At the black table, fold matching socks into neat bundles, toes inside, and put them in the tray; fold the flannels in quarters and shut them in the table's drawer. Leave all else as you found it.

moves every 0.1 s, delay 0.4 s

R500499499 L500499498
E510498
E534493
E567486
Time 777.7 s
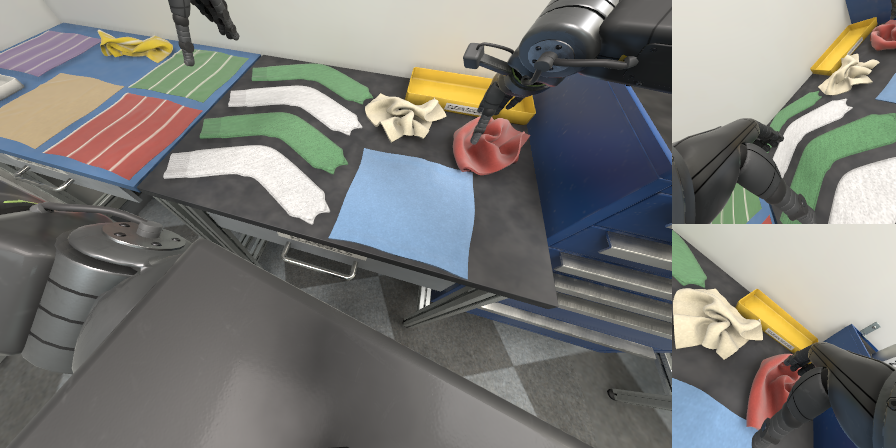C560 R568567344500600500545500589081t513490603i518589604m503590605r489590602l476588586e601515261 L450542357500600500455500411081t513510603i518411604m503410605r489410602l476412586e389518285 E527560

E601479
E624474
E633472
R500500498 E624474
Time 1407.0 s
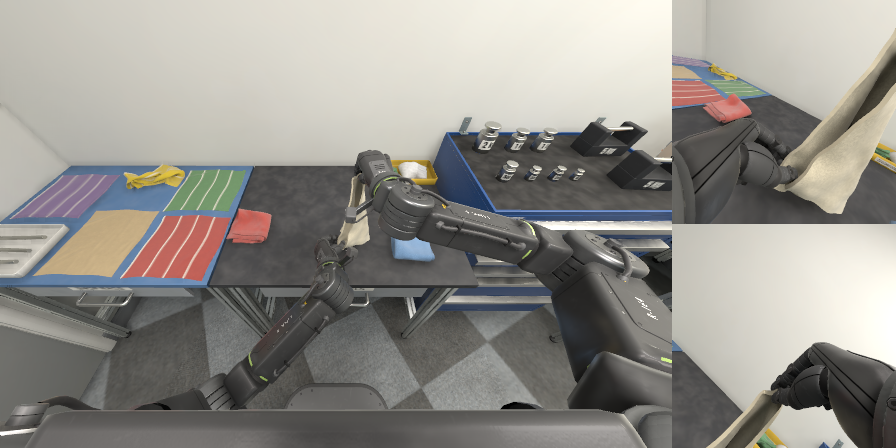C550 R513580356485574565484433573000t512533605i519541605m507544607r491536547l481535543e597578293 L502630343551553567580500440002t513469606i521455606m505455607r492466555l482467550e446627248 E500550

Lt501475492i497507497m499510494
Li497508497r500500497l501500498
Ll501499498
Lt501476492r500500498
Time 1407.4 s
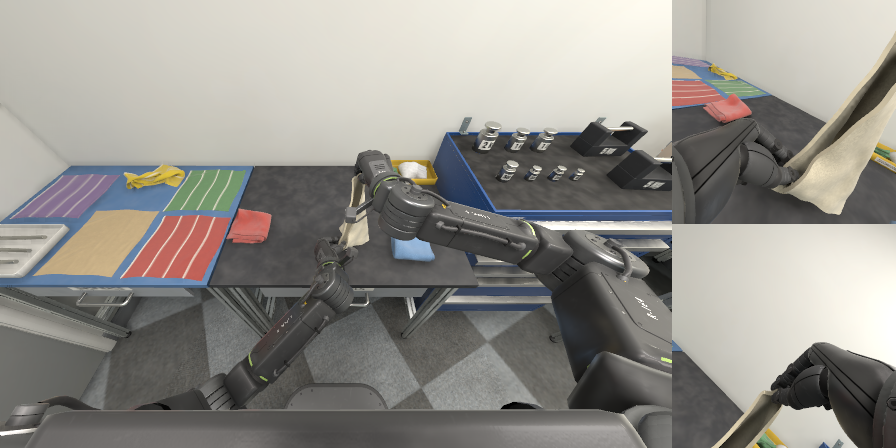C550 R513580356485574565484433573000t512533605i519541605m507544607r491536547l481535543e597578293 L502630343551553567580500440000t513470606i520458605m506456606r492466555l482467550e446627248 E500550

Lr500500498l500500498
Li498510496r500500498l500500498
Lr500500498
Lm496512494r500500498l500500498
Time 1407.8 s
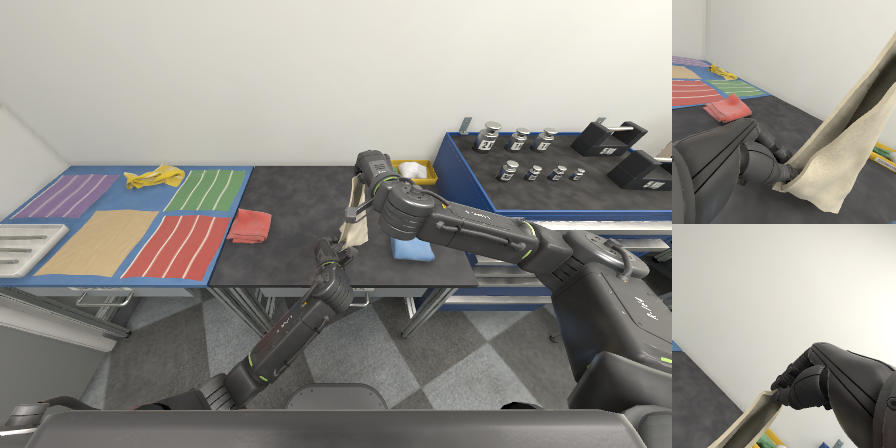C550 R513580356485574565484433573000t512533605i519541605m507544607r491536547l481535543e597578293 L502630343551553567580500440000t513469606i520457606m508456607r492466552l483466547e446627248 E500550

Lr500499498
Ll500499498
Lr500499499
Lr500499499
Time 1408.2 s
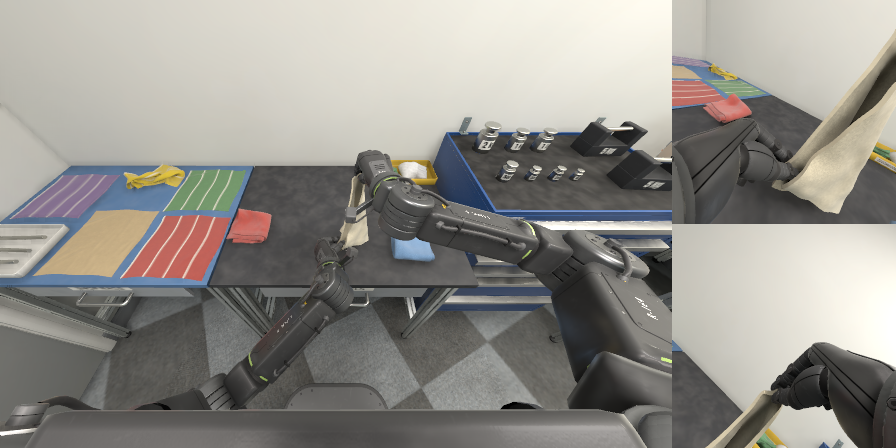C550 R513580356485574565484433573000t512533605i519541605m507544607r491536547l481535543e597578293 L502630343551553567580500440000t513469606i521457606m507455607r492466550l482466545e446627248 E500550

Ll500499500
hold
L499499499500501501500r499499499
R501497498 L496496498501502503500e492499504
R503495497 L493493498501503505500
R505493497499500500500 L490489498502504506500
R505493497 L489487499502505508500
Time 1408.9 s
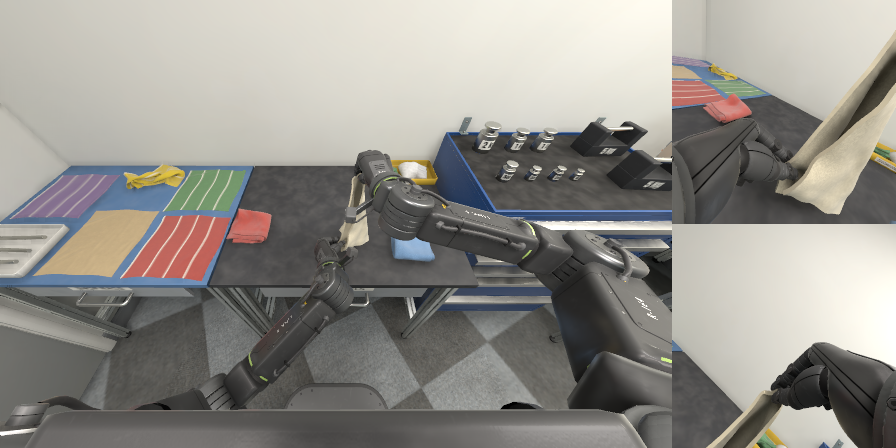C550 R513580356485574565484433573000t512533605i519541605m507544607r491536547l481535543e597578293 L502630343551553567580500439000t513468606i521458606m501459606r492465547l482465543e446627248 E500550

R506492496 L487486499502506509500
R506493496499499499500 L487486498502506510500
R507492496 L486485498502507510500
R508493496 L485484498502507511500e483497503
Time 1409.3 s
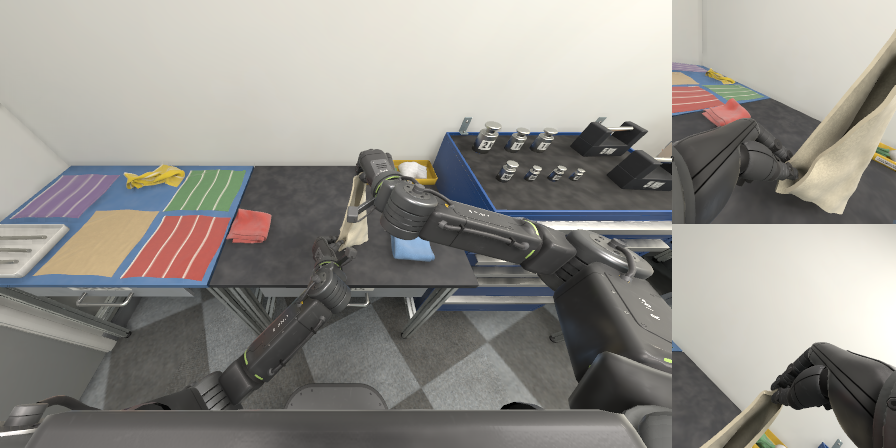C550 R515579356485575565484434573000t512533605i519541605m507544607r491536547l481535543e598577293 L500628343551556566577506436000t513468606i521458606m501459606r491464547l482465543e442627250 E500550

R508493495499500500500 L485482499502508511500e486497501
R508494495 L484481499503508512500e485497502
R508495495498499500500 L484481498503508513500
R507496495 L484481498503508513500
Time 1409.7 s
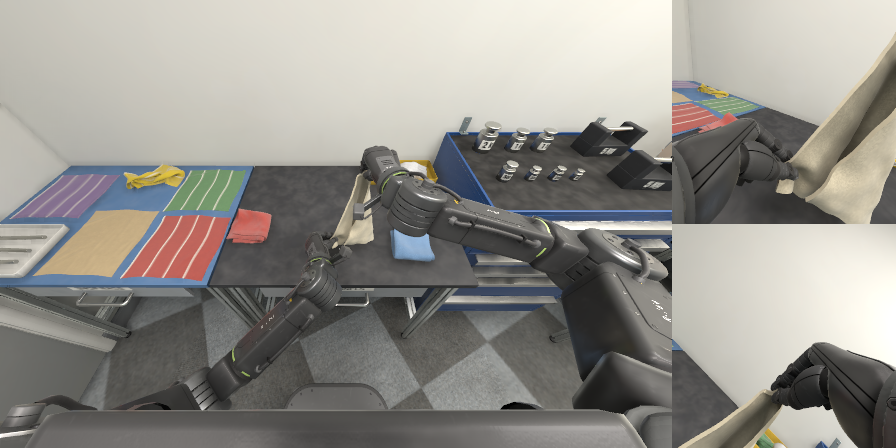C550 R517577355485576564483435574000t512533605i519541605m507544607r491536547l481535543e600575292 L496623342549560563571516431000t513468606i521458606m502459606r491464547l482465543e436625251 E500550

R507497494 L484480499503509514500
R507498494499499499500 L484480499503509514500
R507500493 L484480499503510514500
R507501493498500499500 L484480499503509514500
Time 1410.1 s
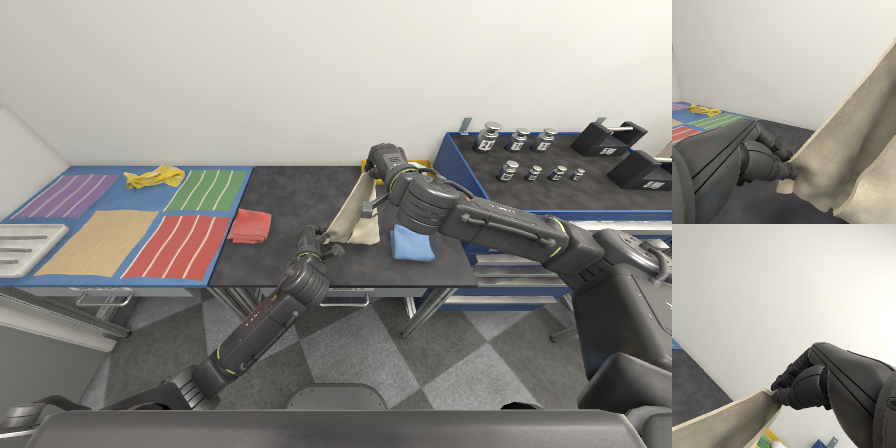C550 R520575354485576563483436574000t512533605i519541605m507544607r491536547l481535543e603573290 L491618342546564561562526426000t513468606i521458606m502459606r491464547l482465543e430624253 E500550

R507503493 L485481499503509514500
R506505493498500500500 L486481499503509514500
R505507493498499500500 L486482499502510515500e472481515
R505509493 L487483500502510515500t501477492e473480515
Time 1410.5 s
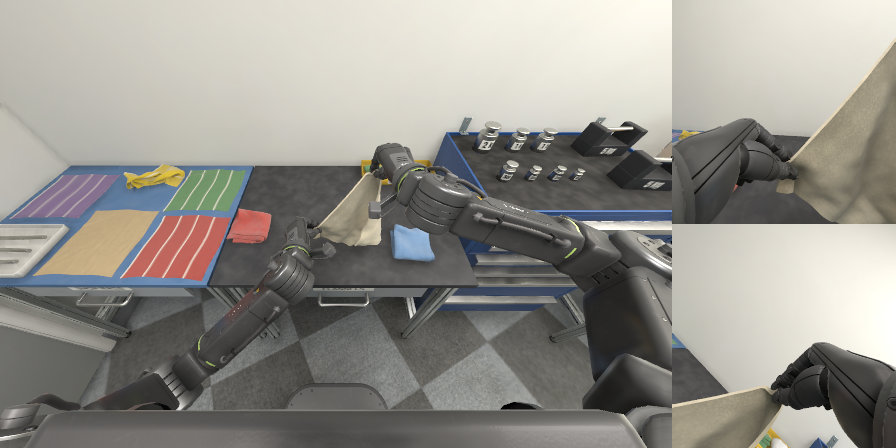C550 R523575352485577561481437575000t512533605i519541605m507544607r491536547l481535543e606572288 L485611342541570558548538421000t513468606i521457606m502459606r491464547l482465543e422621256 E500550

R504510493498499499500 L488484500503510515500e474479514
R503511493 L489485500503509514500
R502512493 L489486499503509514500
R502513493499499500500 L490486499502509513500
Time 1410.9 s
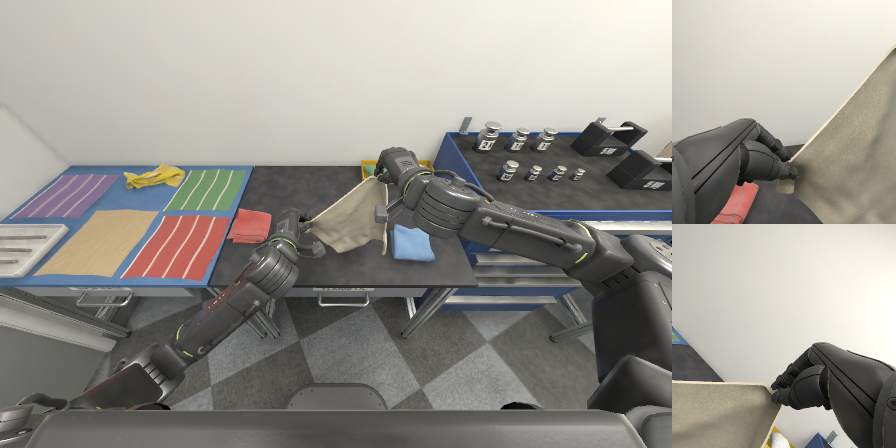C550 R524577350485579560481438576000t512533605i519541605m507544607r491536547l481535543e608572286 L481606342536574557534546418000t514468606i521457606m502459605r491464547l482465543e414615261 E500550

R501514493499499500500 L491488500502509513500
R501515493 L492488500502508513500
R500514493499500499500 L493489500503508512500
R500514493498500499500 L494490499503508512500
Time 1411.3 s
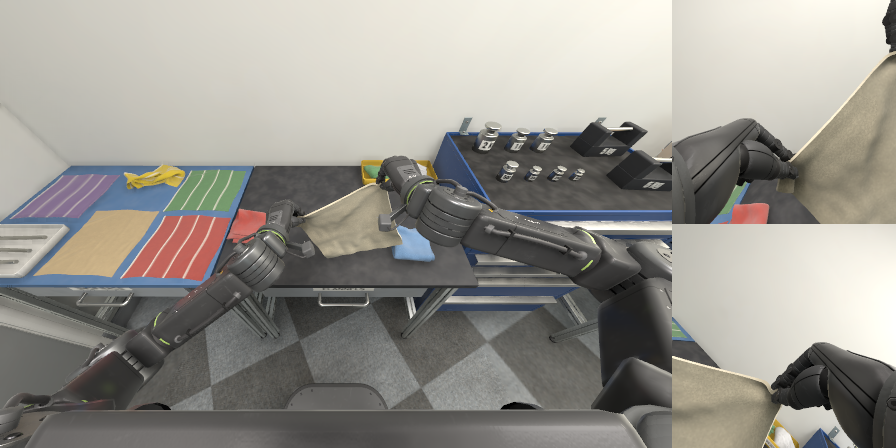C550 R525582348485580559480440577000t512533605i519541605m507544607r491536547l481535543e609574283 L477601342528578555515553417000t514468606i521457606m502460605r491464547l482465543e406609264 E500550

R499514493 L495491500502507511500
R499514494 L495492500502507510500
R499513494499499500500e501503497 L496492500502506509500
R499512495e501502498 L496493499502506509500
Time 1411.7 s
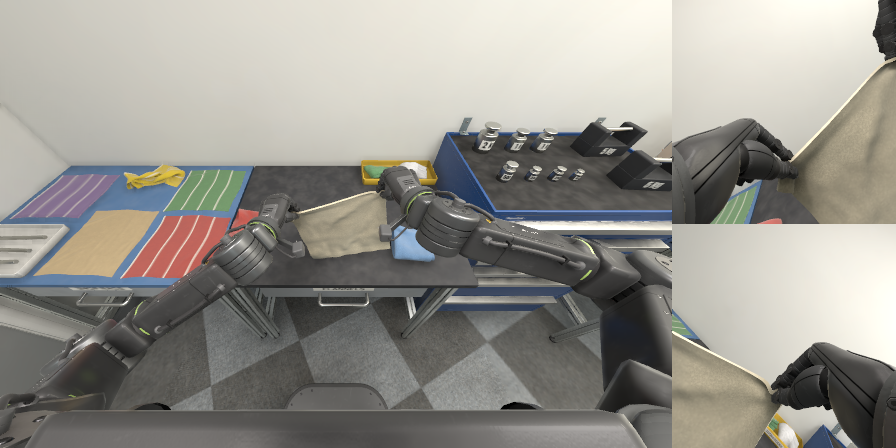C550 R526587346485581557479441578000t512533605i519541605m507544607r491536547l481535543e610576282 L474598342522580555500557418000t514467606i521457606m502460605r491464547l482465543e401604267 E500550

R498511495499499500500 L497493499502506508500
R498510496 L498494499501505507500
R499506497 L499496499501503505500
L499498499
